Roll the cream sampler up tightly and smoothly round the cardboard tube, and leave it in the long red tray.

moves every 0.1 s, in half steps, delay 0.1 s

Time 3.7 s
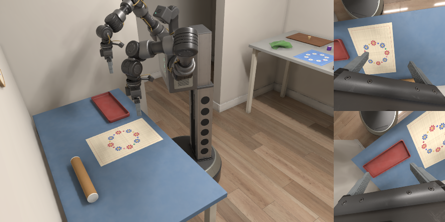C533 R405656614500600500522500402110e441573674 L453672523500600500522500403110e514588513

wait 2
L502500497502498501500
L507502490505498503500
L510506485510496507500e533524484
L514512480513496509500e544532480
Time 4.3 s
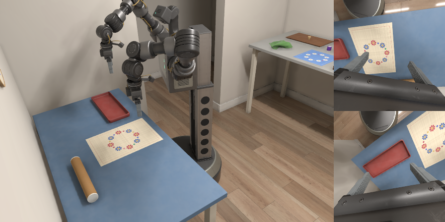C533 R405656614500600500522500402110e441573674 L454672522498600502523503403110e516589512

L516516477516496512500e550544474
L515524479520496514500e555560468
L513532482521496515500e555572463
L508538486525500517500e551584462
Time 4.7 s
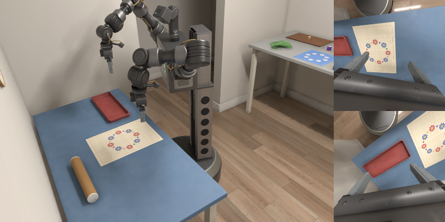C533 R405656614500600500522500402110e441573674 L457677517488598517526519405110e529602504

L500546493526504518500
L490554503528506520500
L481556513528510520500e515610464
L470556525528516520500e498614464
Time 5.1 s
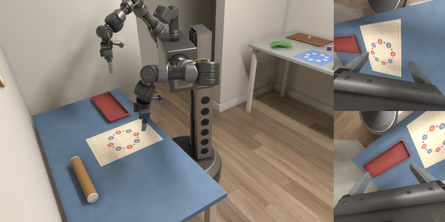C533 R405656614500600500522500402110e441573674 L456687517476590536517541410110e536623497

L460554536526520518500e481608467
L452550547523522519500e467598474
L448546554522526518500e450594477
L445536557517526517500
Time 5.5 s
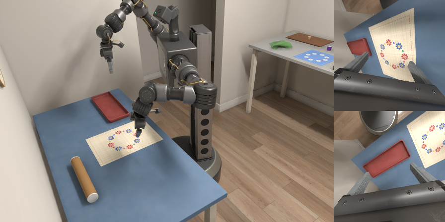C533 R405656613500600500522500402110e441573674 L448697524472580554500556417110e532639492

L445528557514526515500
Re501500498 L451522556510526514500e435550491
L454516551506524512500e437538495
L461510546505522511500e443522497
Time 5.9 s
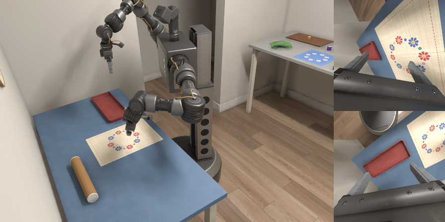C533 R405656614500600500522500402110e441573674 L438703536476571566478562425110e519653489

L468508539504518508500e453516501
L476504530501514506500
L486502520499508504500
L494500508500504503500
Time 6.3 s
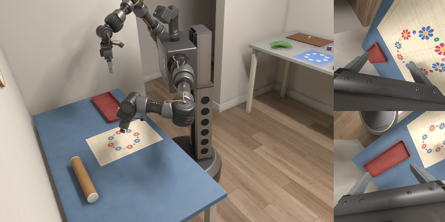C533 R405656614500600500522500402110e441573674 L431704543481569570466562429110e508658489

hold
hold
hold
hold
L498500503500502500500
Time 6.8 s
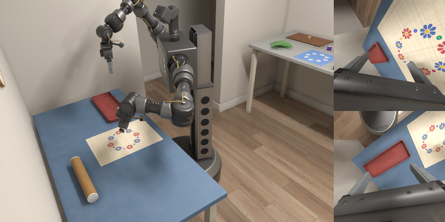C533 R405656614500600500522500402110e441573674 L431704544481568570465562430110e508658489

L493500510499504502500
L485502518499508504500e476502500
L478502528499514504500e460502504
L472502536500520507500e446500504
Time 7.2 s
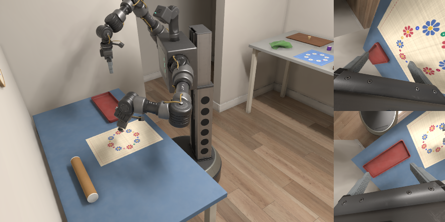C533 R405656614500600500522500402110e441572674 L428704547484568571460561432110e503658489

L466502545498524510500e435498506
L460500550495530511500e419490511
L458496553492534511500e410478517
L456494555486536512500e405464524
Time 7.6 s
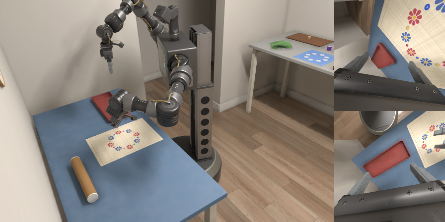C533 R405656613500600500522500402110e441573674 L421704557493570571442556440110e487656492

L455490554482538515500e402452531
L457488548478540514500e400438537
L459484537474540516500e409422546
L460480526470538515500e419410548
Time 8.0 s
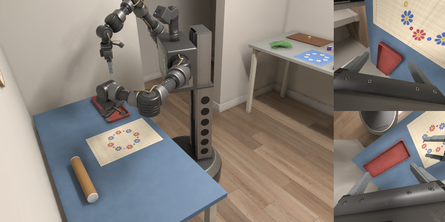C533 R405657614500600500522500402110e441573674 L412702566504579561422541452110e467644499

L462476512465536515500e425402557
L464472499464534513500e438394564
L463466486461530514500e453392567
L466458476459526513500e467396567
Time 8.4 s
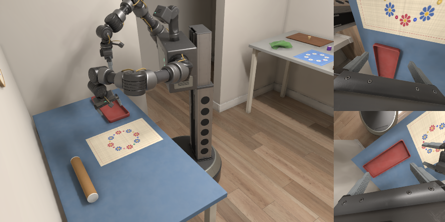C533 R405657614500600500522500402110e441573674 L404697567508592537409522466110e455623512

L469454468462522512500e478404565
L474452464463518511500e489410561
L478452462467514509500e497420557
L483456466473510508500e503436548
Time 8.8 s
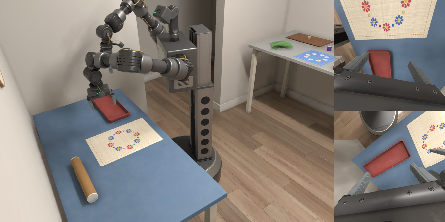C533 R405656614500600500522500402110e441572674 L398687560504599512403506475110e452605525

L485464472478506507500e505452538
L489474480484504506500e503466527
L496484488e501480516
hold
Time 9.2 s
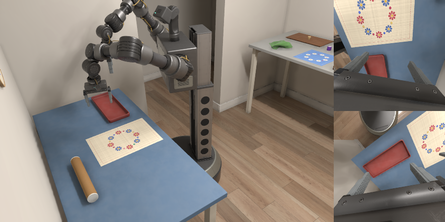C533 R405656614500600500522500402110e441573674 L396681555500600500403500478110e452597530

hold
hold
hold
B500500504
L500500500 B500500510
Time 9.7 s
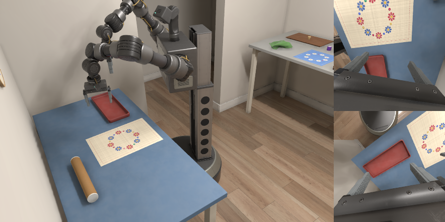C533 R405656614500600500522500403110e441573674 L396681555500600500403500478110e453597530

B500500518
B500500524
B500500530
B500500536
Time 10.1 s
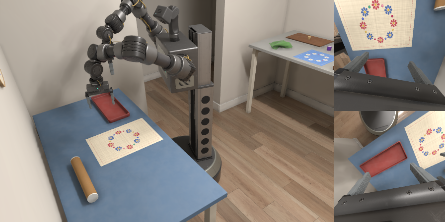C533 R408656606500600500529500404110e439573669 L403681547500600500404500471110e461597526

B500500541
R501500498 L501500498 B500500547
B500500552
B500500557
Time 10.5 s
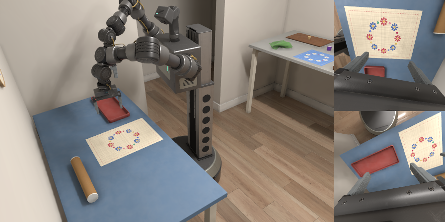C533 R415656592500600500542500409110e438573659 L418681533500600500409500458110e479597520

L503498500 B500500562
B500500567
R502498501 B500500571
B500500573
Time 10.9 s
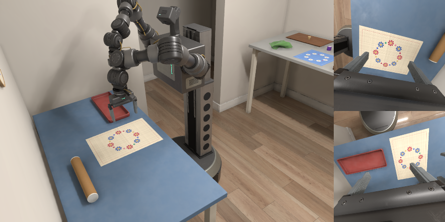C533 R428656574500600500558500419110e438573644 L443681517500600500419500441110e505597516

B500500578
L502500501 B500500581
B500500582
B500500584
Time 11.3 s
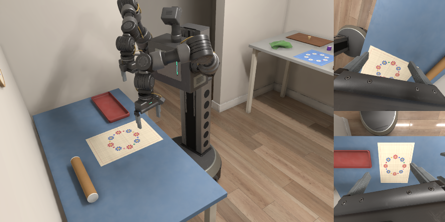C533 R449656556500600500576500435110e441573627 L477681504500600500435500424110e537597518

R502500501 B500500586
B500500587
B500500588
B500500587
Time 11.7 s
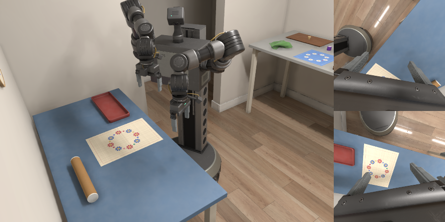C533 R472656544500600500589500454110e447573613 L511681500500600500454500411110e562597525

B500500587
B500500584
B500500584
B500500581
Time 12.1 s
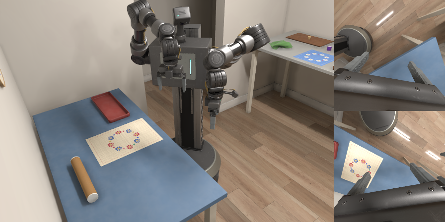C533 R504656537500600500598500481110e463573595 L554681506499600500481500402110e599597547

B500500578
B500500576
B500500573
B500500569
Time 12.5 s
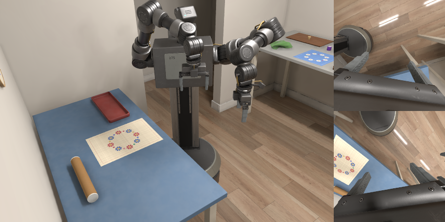C533 R530656538500600500600500503110e477573585 L585681519499600500503500400110e620597569

B500500565
B500500559
L498500499 B500500555
B500500550
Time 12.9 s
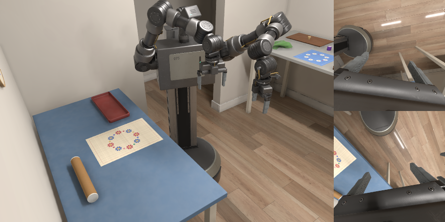C533 R550656543500600500598500521110e489573579 L608681534499600500522500402110e633597590

R498500499 B500500545
B500500539
L498498499 B500500532
B500500526
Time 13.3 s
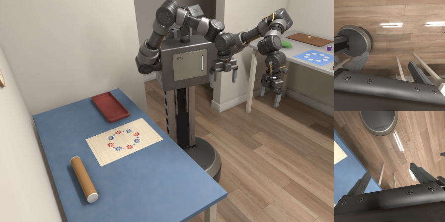C533 R561656548500600500595500532110e496573577 L621681545499600500532500405110e639597602

R496500499 B500500520
L498500499 B500500514
L497500498 B500500507
R498498499 B503500502
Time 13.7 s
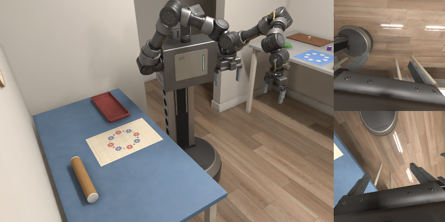C533 R567656550500600500593500537110e501573576 L626681551499600500537500407110e641597610

B512500500
B524500499
L503504495 B537500499
R504506491 B548500499
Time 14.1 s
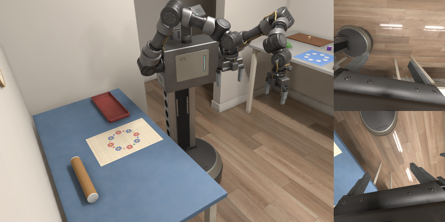C533 R569656542500600500593500537110e504572568 L629681543500600499537499407110e645597601

B556500499
B562500499
B564500499
B564500499
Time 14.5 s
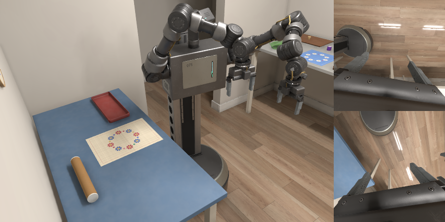C533 R579656518500600500593500537110e514573544 L638681518500600500537500407110e654597577

B561500499
B556500500
B547500500
B537500500
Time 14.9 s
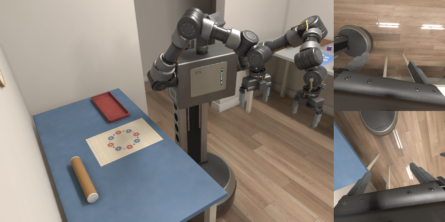C533 R588657495500600500593500537110e522573522 L647682495499600500537500407110e663597555

B524500500
B511500500
B503500497
B500500491
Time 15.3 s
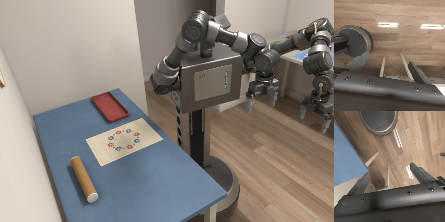C533 R590657489500600500593500536110e524573516 L649681489499600500537500407110e665597548

B499500484
B499500476
L498502496 B500500468
R497500498 B501500462
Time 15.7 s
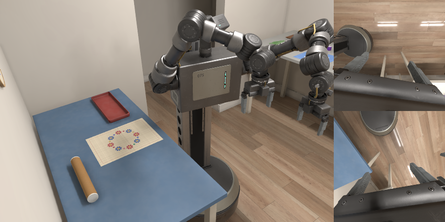C533 R583656486500600500595500530110e520573517 L642681482499600500530500405110e662597540

L496498499 B500500455
B500500450
B500500443
B500500438
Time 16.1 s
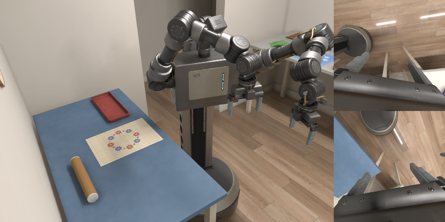C533 R569656481500600500598500518110e512573519 L628681470499600500518500402110e656597527

L498500499 B500500433
R497498500 B500500429
B500500426
B500500422
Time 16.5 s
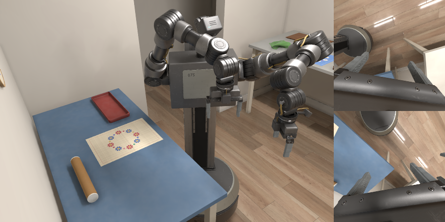C533 R543656476500600500600500495110e494572528 L597681452499600500495500400110e636597499

R499500502 B500500419
B500500417
B500500415
L497498500498502499500 B500500415
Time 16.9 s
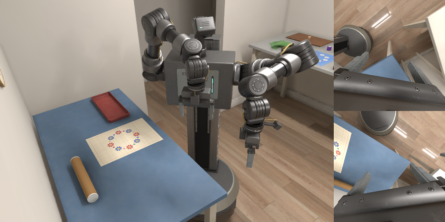C533 R515656478500600500596500471110e480572540 L561681441500600500471500404110e611597478

B500500414
B500500414
B500500416
L502500501 B500500418
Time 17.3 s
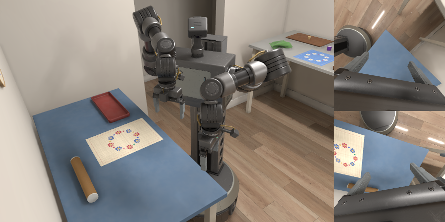C533 R487656487500600500585500448110e470572556 L523681440500600500447500415110e580597463

B500500421
B500500424
B500500428
B500500433
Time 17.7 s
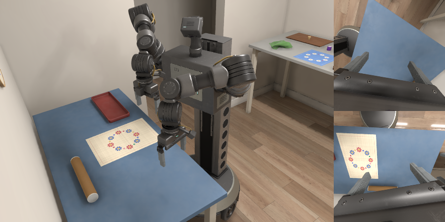C533 R465656501500600500571500430110e463572572 L489681447500600500429500430110e550597456

B500500437
B500500442
B500500448
L503500500 B500500454
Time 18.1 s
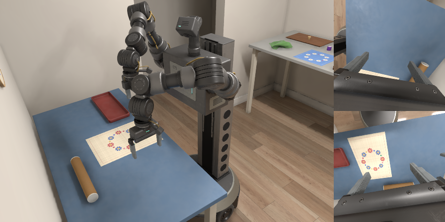C533 R451656515500600500558500418110e461572585 L465681458500600500418500443110e526597456

B500500460
R501500498 B500500468
B500500475
L501500498 B500500482
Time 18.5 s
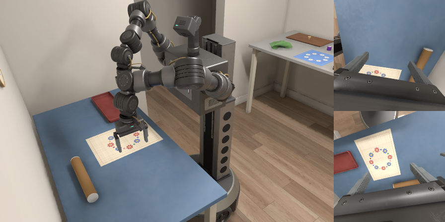C533 R444656524500600500549500413110e461573592 L452681466500600500412500452110e513597458

R504500498 L502500497500498500500 B500500489
hold
hold
R500498500
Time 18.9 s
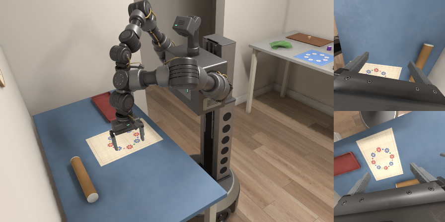C533 R443656526500600500547500412110e461573594 L450681467500600500412500453110e510597458

hold
hold
R492504504500512500460 L490504500499500502460
R483510507500528500460 L477512498498500503500
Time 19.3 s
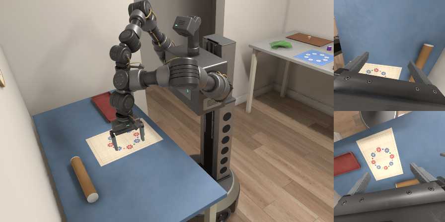C533 R442656526500600500545500411106e461573594 L449682467499600499412499453110e510597458

R468520514500554500460 L458522497497498505500
R452528520500576500460e447520506 L439530496495498507500
R441534525500592500460e430528509 L426536497493498510500
R437538527500602500500 L422540496492496511500
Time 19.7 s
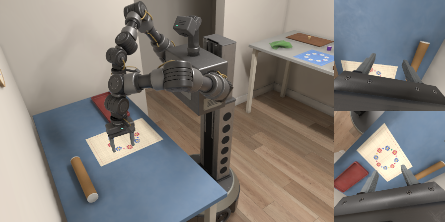C533 R434662529500600500498500400049e451576595 L438687466495600496413494452070e502602461

R436540528500606500500 L423538495494496513500e449544510
R437538527500606500500 L426536494495498511500e450548511
R437538527502606501500 L430536495495498511500
R436538525502606501500 L432536496493498510500
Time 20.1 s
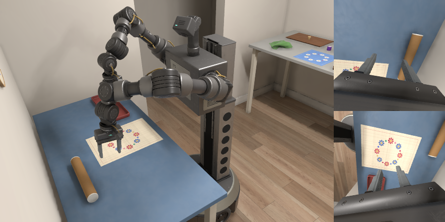C533 R422669534500600500437500422037e441582597 L425694465489599493414487450070e494608463

R436538528500606500500 L435532496493496510500
R436538528499608502500 L435530496495498511500
R436538528500608503500 L439530496496498509500
R437538527502606501500 L443528497494498508500
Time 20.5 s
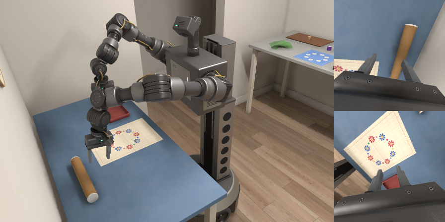C533 R409677540500600500401500487037e429590601 L411701464482598489416479449070e485616468

R438538525500606500500 L449526496494498508500
R437540527500606500500 L451524497496498509500e473536518
R436538528500606500500 L455522498497498508500e473538518
R437538527502606501500 L461518497497498505500
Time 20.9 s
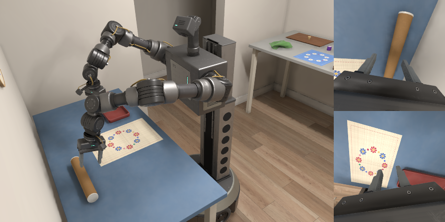C533 R394686546501600500425501566037e417602604 L400707464477596485419472449070e476625474

R436538525502606501500e473540508 L468514497497500505500
R437538527500606503500e475540507 L476512500497500505500
R437536527499608502500e474544509 L486508500
R437538527500608500500 L493504500
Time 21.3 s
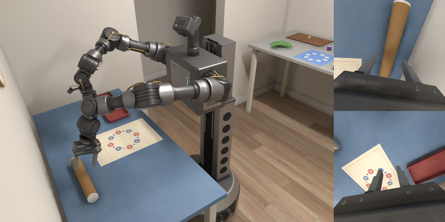C533 R382693552500600500491500600037e411611606 L394710463474595483420469449070e473629478

R434538527500606500500 L497500498
R436540525502606501500e482550497 L498500499
R441536525502600501500e489540495
R448530522502588501500e495530489
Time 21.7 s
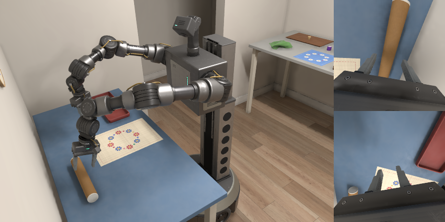C533 R368701557501600500561499579037e407621605 L394710463474595483420469449070e472629478

R462522515499566502500
R476516510499542502500
R488508506500520500500
R496502502
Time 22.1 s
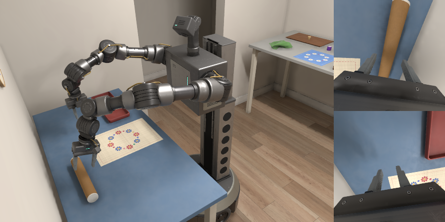C533 R363705560500600500584500555037e406625604 L394710463474595483420469449070e472629478

hold
hold
hold
L497514498
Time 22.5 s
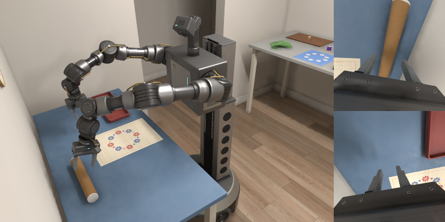C533 R363705560501600500584500554037e407626603 L394710463474595483420469449070e472629478

L492530494
L488550489
L485560487e484560508
L488556486
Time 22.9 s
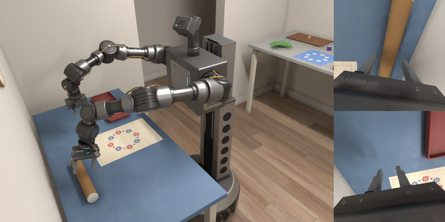C533 R363705560500600500584500554037e407626603 L392717462474595483420469449070e471634479

L491542491
L495520497
L498506499
hold
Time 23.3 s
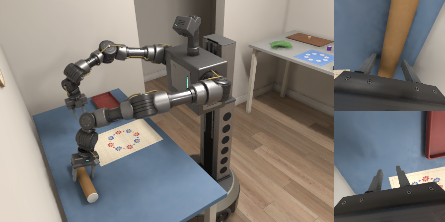C533 R363705560501600500584500554037e406626603 L390724460474595483420469449070e468643482

L500500500500500500471
hold
hold
hold
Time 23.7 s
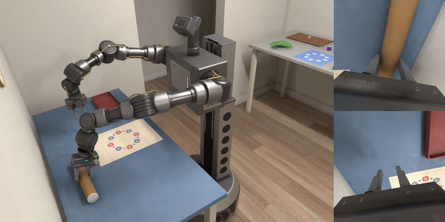C533 R363705560501600500584500554037e406626603 L390724460474595483420469449047e468643482

hold
hold
L502486504500500500494
L505472511
L508464520
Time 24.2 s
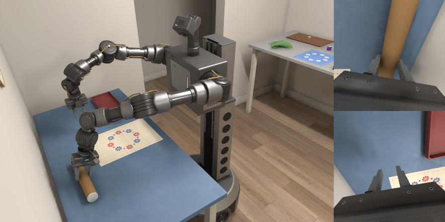C533 R363705560501600500584500554037e406626603 L390723461474595483420469449046e468642482

L513468531
L518476544502500497500
L523482561505500493500
L531486578507500490500
